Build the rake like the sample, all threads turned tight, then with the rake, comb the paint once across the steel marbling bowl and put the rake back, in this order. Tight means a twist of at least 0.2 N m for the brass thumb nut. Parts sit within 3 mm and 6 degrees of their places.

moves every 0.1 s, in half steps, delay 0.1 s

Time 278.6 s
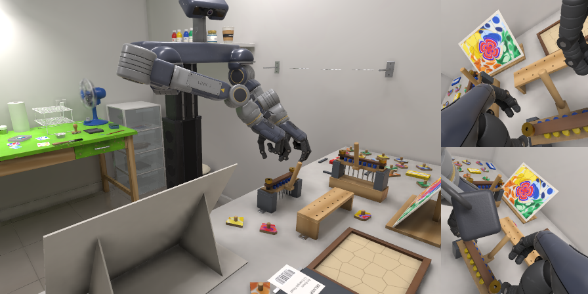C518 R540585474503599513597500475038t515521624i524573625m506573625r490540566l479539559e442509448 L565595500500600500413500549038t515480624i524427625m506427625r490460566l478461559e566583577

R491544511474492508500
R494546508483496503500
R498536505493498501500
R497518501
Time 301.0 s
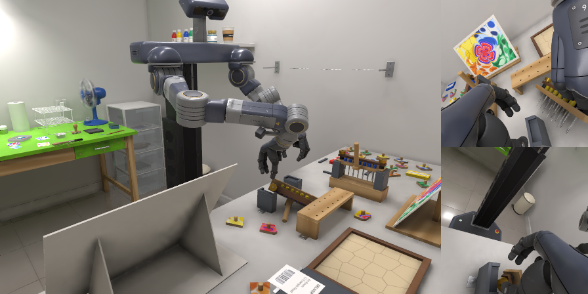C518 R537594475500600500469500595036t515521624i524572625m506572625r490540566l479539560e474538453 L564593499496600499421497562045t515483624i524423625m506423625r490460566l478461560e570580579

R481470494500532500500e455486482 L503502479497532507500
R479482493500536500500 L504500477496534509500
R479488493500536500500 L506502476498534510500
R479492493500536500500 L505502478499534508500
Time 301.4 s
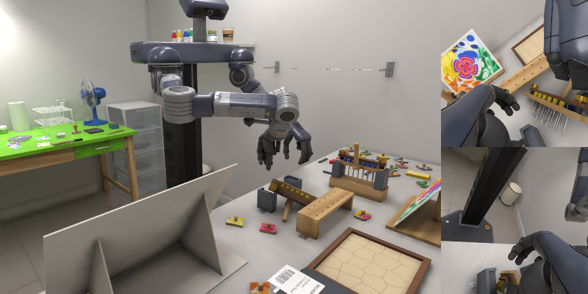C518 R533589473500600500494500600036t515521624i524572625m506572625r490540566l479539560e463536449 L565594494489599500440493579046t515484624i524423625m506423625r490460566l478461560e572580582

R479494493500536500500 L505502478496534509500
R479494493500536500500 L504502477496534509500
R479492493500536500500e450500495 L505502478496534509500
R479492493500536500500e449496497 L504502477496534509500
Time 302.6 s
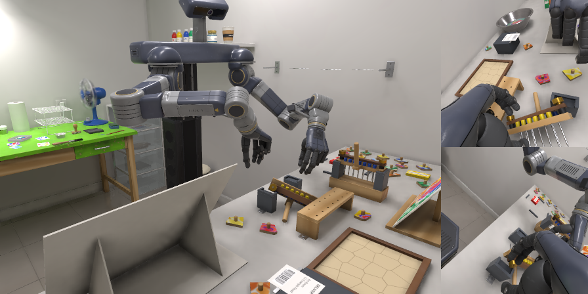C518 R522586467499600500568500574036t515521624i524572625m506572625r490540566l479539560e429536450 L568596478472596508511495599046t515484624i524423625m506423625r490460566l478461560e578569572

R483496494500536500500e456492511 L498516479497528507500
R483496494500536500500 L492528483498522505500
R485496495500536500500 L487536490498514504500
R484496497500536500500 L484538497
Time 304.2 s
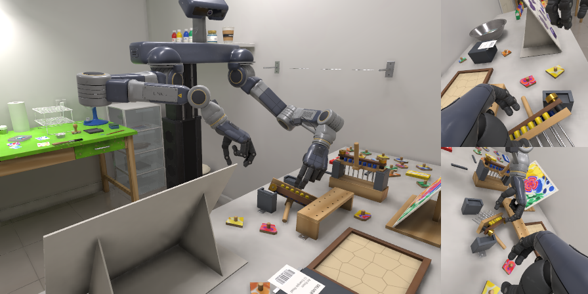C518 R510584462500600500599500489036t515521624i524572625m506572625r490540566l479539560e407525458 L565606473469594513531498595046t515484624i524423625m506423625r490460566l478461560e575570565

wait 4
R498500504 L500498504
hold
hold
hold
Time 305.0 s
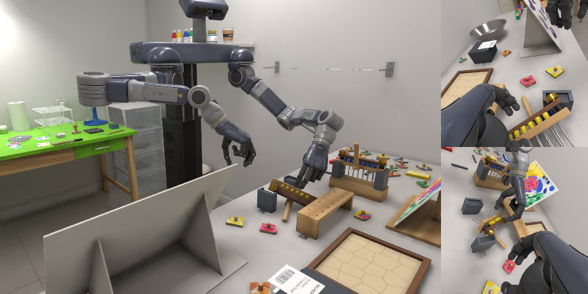C518 R510584462500600500599500490036t515521624i524572625m506572625r490540566l479539560e407525458 L565606474469594513531498595046t515484624i524423625m506423625r490460566l478461560e575570566

L496510505
L490524507
L489530506
L490530507e496506505
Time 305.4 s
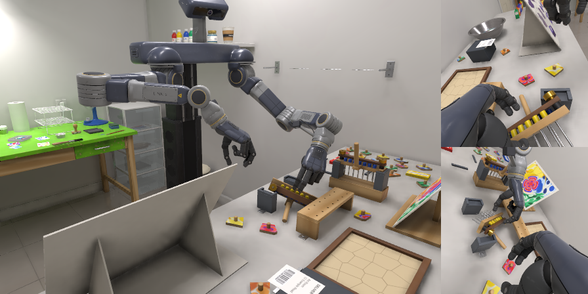C518 R510584462500600500599500490036t515521624i524572625m506572625r490540566l479539560e407525458 L563611474469594513532498595046t515484624i524423625m506423625r490460566l478461560e574572566

L490524507500502500500
L496516505
L496512505
L496510505
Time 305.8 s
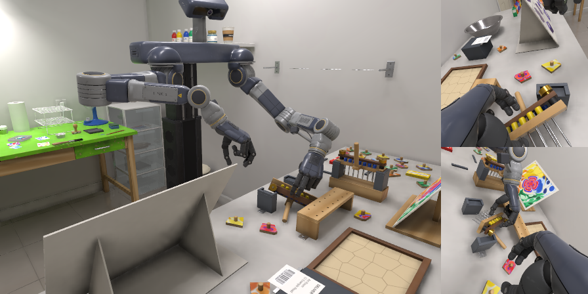C518 R510584462500600500599500490036t515521624i524572625m506572625r490540566l479539560e407525458 L562615475469594513532498595046t515484624i524423625m506423625r490460566l478461560e573573567

hold
hold
hold
L499502502
hold
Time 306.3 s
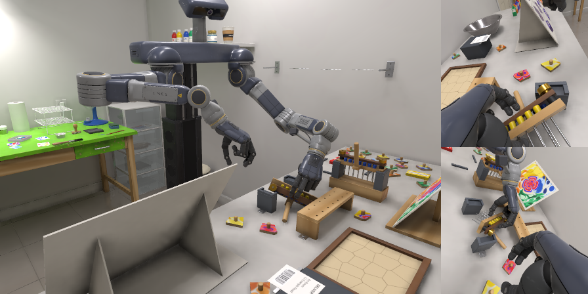C518 R510584462500600500599500490036t515521624i524572625m506572625r490540566l479539560e407525458 L562616475469594513532498595046t515484624i524423625m506423625r490460566l478461560e573573567

hold
L499500502
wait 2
L498498504t500495500i500504500m500504500
Lt500494500i500505500
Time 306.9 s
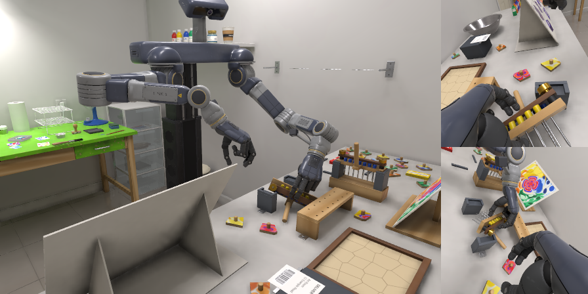C518 R510584462500600500599500490036t515521624i524572625m506572625r490540566l479539560e407525458 L562616475469594513532498595046t515484624i524423625m506423625r490460566l478461560e573573567

Li500505500m500504500
Lt500496500i500505500m500504500
Lt500496500i500505500m500504500
Li500501500m500504500
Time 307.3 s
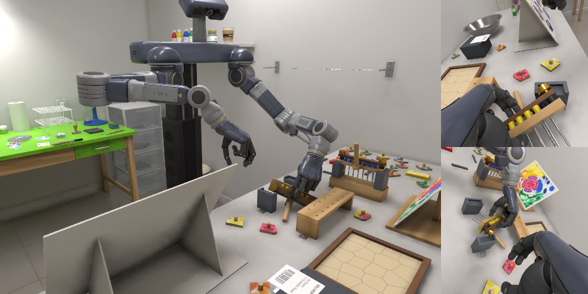C518 R510584462500600500599500490036t515521624i524572625m506572625r490540566l479539560e407525458 L561616475469594513532498595034t515478624i524429626m506428625r490460566l478461560e572573567

Li500502500m500501500
Lt501489497i499506498m500504498r500500498l500499498
Lt502479494i498512497m500509497r500500497l501500497
Lt503473491i498515496m500513495r500500497l501500497
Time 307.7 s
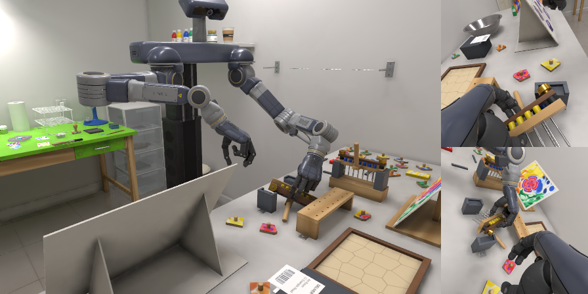C518 R510584462500600500599500490036t515521624i524572625m506572625r490540566l479539560e407525458 L561616475469594513532498595030t515475624i524430625m506430625r490460564l479461558e572573567

Lr500500497l501499497
Lt503473491i499515496m499513495r500500497l501499497
Lm499513496r500500497
Li498515496r500500497l500500498
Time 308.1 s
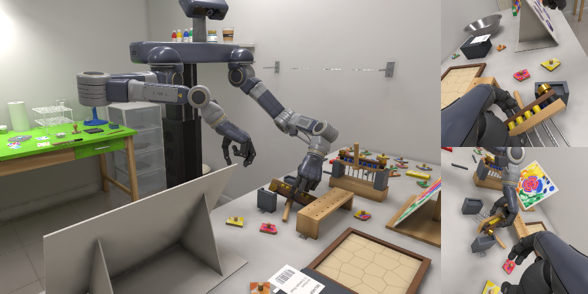C518 R510584462500600500599500490036t515521624i524572625m506572625r490540566l479539560e407525458 L562616475469594513532498595029t515475624i524431625m506430624r490460560l479460555e572574568

Lr500499497l500500498
Ll500500498
Lr500499498l500499498
hold
Lr500499499l500499499
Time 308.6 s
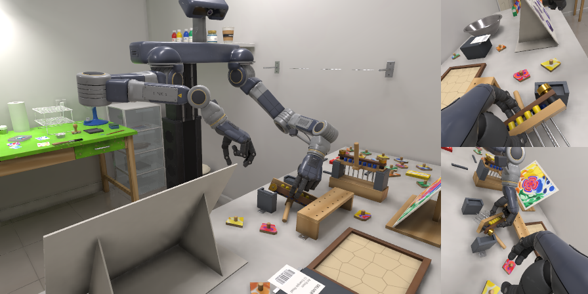C518 R510584462500600500599500490036t515521624i524572625m506572625r490540566l479539560e407525458 L561616475469594513532498595029t515475624i524431625m506430625r490458557l478459551e572574568

Ll500499499
Lr499499499
Lr499499499
hold
hold
Lr500499500
hold
hold
Lt502473491
hold
hold
Lt503473491
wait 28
Li499514496
hold
hold
hold
hold
hold
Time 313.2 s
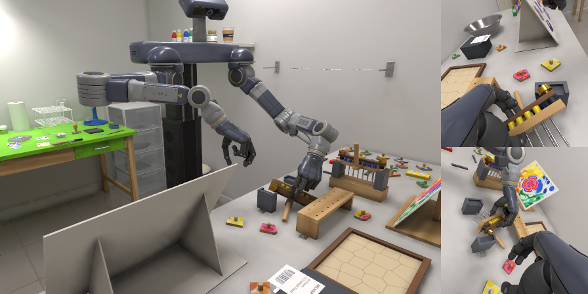C518 R510584462500600500599500490036t515521624i524572625m506572625r490540566l479539560e407525458 L562616475469594513532498595029t515475624i524431625m506430625r490457556l478458551e572574568

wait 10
Lt504473491
hold
hold
hold
Lt503473491
hold
hold
hold
hold
hold
L498496504
L498494505
L497492507
L496488509
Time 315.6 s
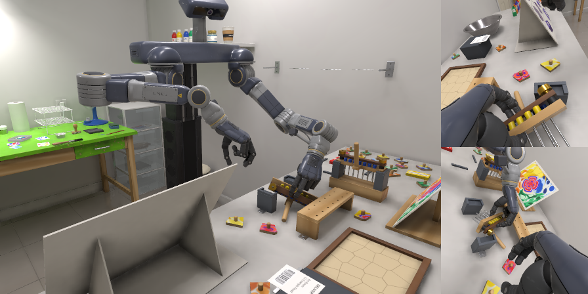C518 R510584462500600500599500490036t515521624i524572625m506572625r490540566l479539560e407525458 L561616475469594513532498595029t515475624i524431625m506431625r490457556l478458551e572574568

L495486511
L495486511
L493480510
L493472510
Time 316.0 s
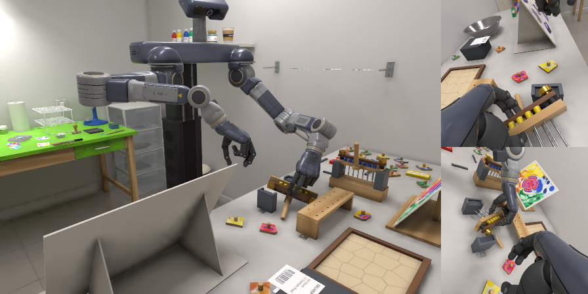C518 R510584462500600500599500490036t515521624i524572625m506572625r490540566l479539560e407525458 L560613477469594513532498595029t515474624i524431625m506431625r490457556l478458551e573574570

L495460506m500513495
L496452505
L498448505
L498446505
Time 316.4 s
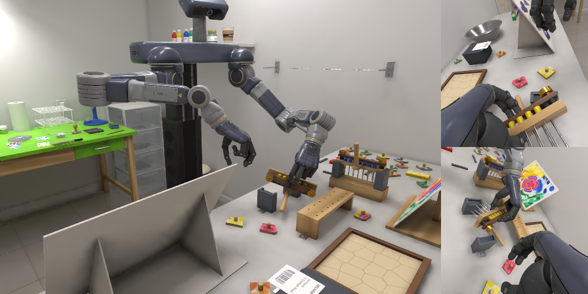C518 R510584462500600500599500490036t515521624i524572625m506572625r490540566l479539560e407525458 L559604478469594513532498595029t515474624i524431625m506431625r490457556l478458551e575572570

L498448505
L498454505
L498472504
hold
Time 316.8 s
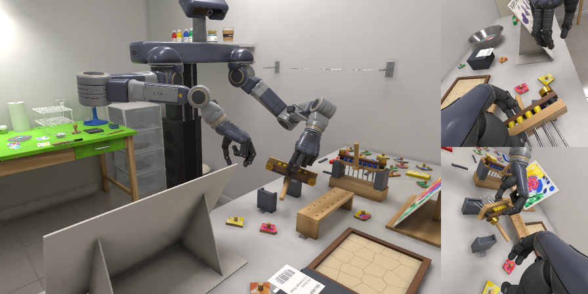C518 R510584462500600500599500490036t515521624i524572625m506572625r490540566l479539560e407525458 L559595478469594513532498595029t515474624i524431625m506431625r490457556l478458551e576570569

hold
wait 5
Lt504474491
hold
hold
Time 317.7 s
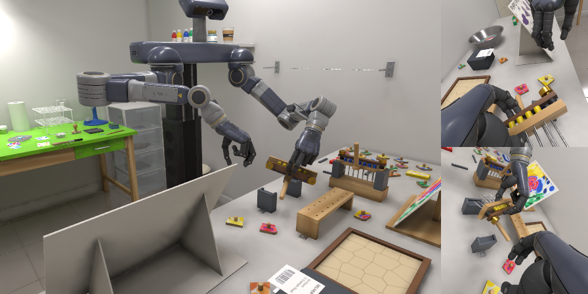C518 R510584462500600500599500490036t515521624i524572625m506572625r490540566l479539560e407525458 L559595478469594513532498595028t515474624i524431625m506431625r490457556l478458551e576570569

hold
hold
hold
hold
Lt503474492
hold
hold
Lt503474491
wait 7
Lt502474491
hold
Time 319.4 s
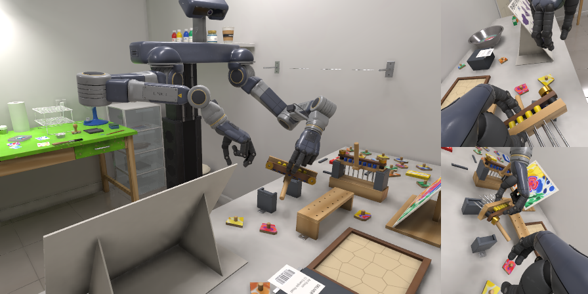C518 R510584462500600500599500490036t515521624i524572625m506572625r490540566l479539560e407525458 L559595478469594513532498595028t515474624i524431625m506431625r490457556l478458551e576570569

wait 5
Lt503475491
hold
hold
Lm499514495
hold
hold
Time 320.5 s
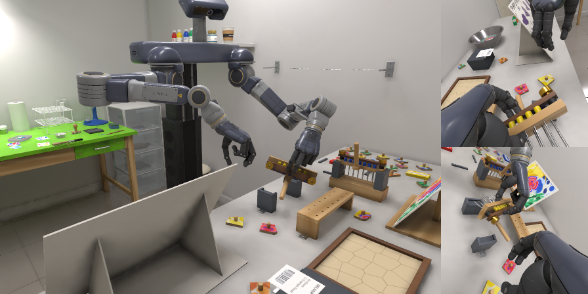C518 R510584462500600500599500490036t515521624i524572625m506572625r490540566l479539560e407525458 L559595478469594513532498595028t515474624i524431625m506431625r490457556l478458551e576570569

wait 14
Li498514496m500514494
hold
hold
hold
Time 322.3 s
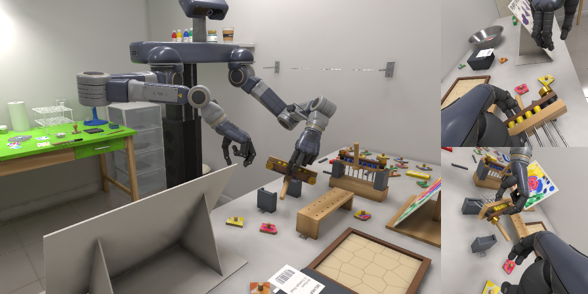C518 R510584462500600500599500490036t515521624i524572625m506572625r490540566l479539560e407525458 L559595478469594513532498595028t515474624i524431625m506431625r490457556l478458551e576570569

hold
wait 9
L498494505496494498500t504472490i497516496m499515494e504500511
L497494507495486496500t504470489m499516493
R500498504 L497492512494478493500i498517495
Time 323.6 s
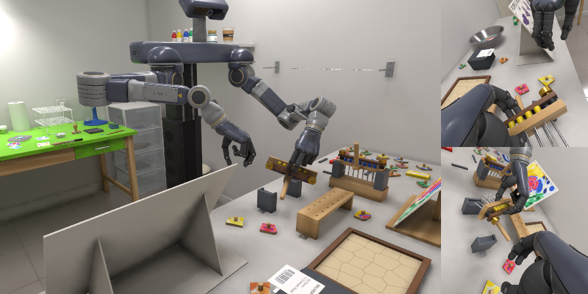C518 R510584462500600501599500490036t515521624i524572625m506572625r490540566l479539560e407525458 L559595479469595511529499596028t515474624i523431625m506431625r490457556l478458551e577571571

L493492515493472490500t503469489
L492490514492468490500
L492490514492466490500i498517495
L492490514492466490500m500515494
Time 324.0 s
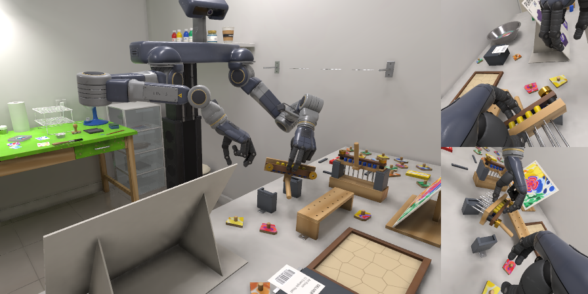C518 R511584462500600500599500490036t515521624i524572625m506572625r490540566l479539560e407525458 L557594480475597500508502600028t515474624i524431625m505431624r490457556l478458551e574576579

L492490514490468489500
L492492514490468489500
L490494513492466490500e480522515
L490494513492466490500
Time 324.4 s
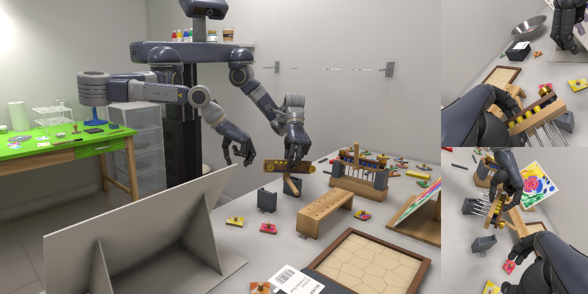C518 R511584462500600500599500490036t515521624i524572625m506572625r490540566l479539560e407525458 L556592483486598486480511597028t515474624i524431625m506431624r490457556l478458551e569582583

L490494513492466490500
L490496513490466489500
L490496513490468489500
L492496514492468490500
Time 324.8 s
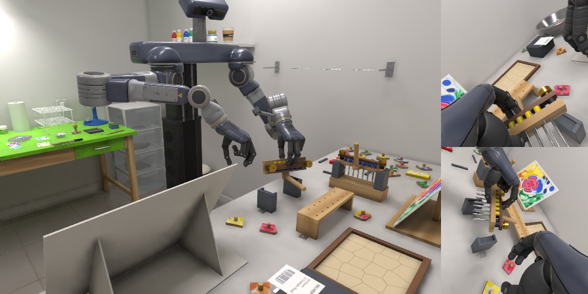C518 R511584462500600500599500490036t515521624i524572625m506572625r490540566l479539560e407525458 L554592484497598478460519590028t515474624i524431625m506431624r490457556l478458551e562588585

L492496512492466488500t502469489
L491498511492468488500
L493498510492470490500e482508492
L494498508493476492500e489504491
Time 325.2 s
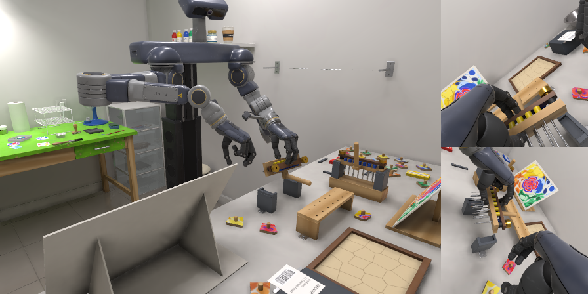C518 R510584462500600500599500490036t515521624i524572625m506572625r490540566l479539560e407525458 L553592486511596474441528576028t514474624i524431625m506431624r490457556l478458551e556591583

L497498507494482493500e493502490
hold
L498498504
Lt504469489
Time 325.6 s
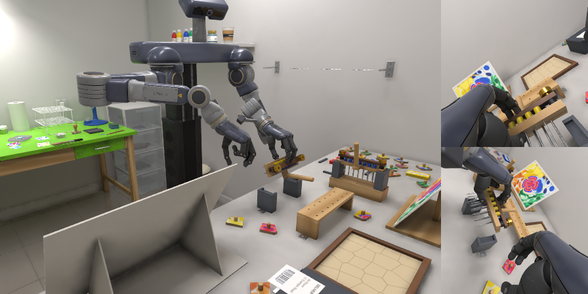C518 R510584462500600500599500490036t515521624i524572625m506572625r490540566l479539560e407525458 L553592487517594472435532568028t514474624i524432625m506431624r490457556l478458551e555591582

hold
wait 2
Lm500515494
hold
hold
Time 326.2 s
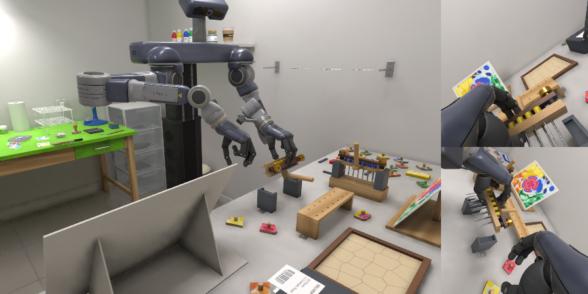C518 R510584462500600500599500490036t515521624i524572625m506572625r490540566l479539560e407525458 L552592487517594472435532569028t514474624i524432625m506431624r490457556l478458551e555591582

hold
hold
hold
hold
hold
hold
Lt504469488
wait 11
Lt505469489
hold
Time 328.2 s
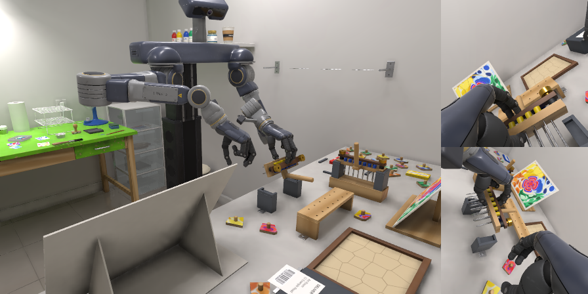C518 R510584462500600500599500490036t515521624i524572625m506572625r490540566l479539560e407525458 L553592487517594472435532569028t515474624i524431625m506431624r490457556l478458551e555591582

hold
Lt503469488
hold
hold
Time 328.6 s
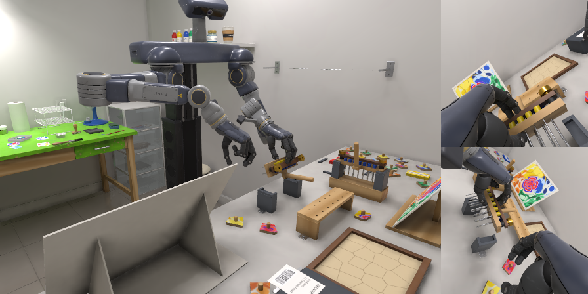C518 R510584462500600500599500490036t515521624i524572625m506572625r490540566l479539560e407525458 L553592487517594472435532569028t515474624i524431625m506431624r490457556l478458551e555591582

hold
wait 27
Lm499514495
hold
Lt503469489
